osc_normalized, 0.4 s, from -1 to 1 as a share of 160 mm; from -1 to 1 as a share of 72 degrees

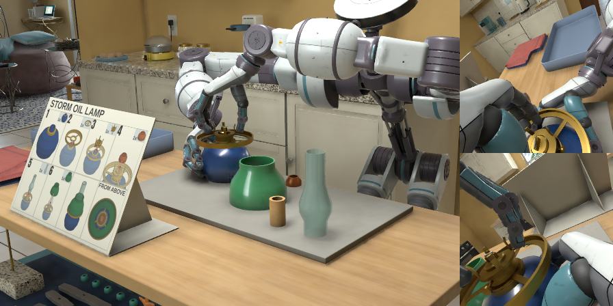R 641 -239 916, 23 86 -45, 97 -26 1, 119, tips 21 -21 149, 30 134 152, 6 124 155. L 640 -220 1018, 0 0 -100, -41 91 0, 64, tips 21 -16 153, 33 -100 155, 9 -100 154. Camera 1973 732 1418, -79 -55 -28, -56 82 -4

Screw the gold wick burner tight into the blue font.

[0.000, 0.000, 0.000, 0.000, 0.000, 0.000, -0.92, 0.000, 0.000, 0.000, 0.000, 0.000, 0.000, 0.000, 0.000, 0.000, -0.003, -0.012, 0.001, -0.004, 0.009, 0.509, -0.06, 0.000, 0.000, 0.000, 0.000, 0.000, 0.000, 0.000, 0.000, 0.000]
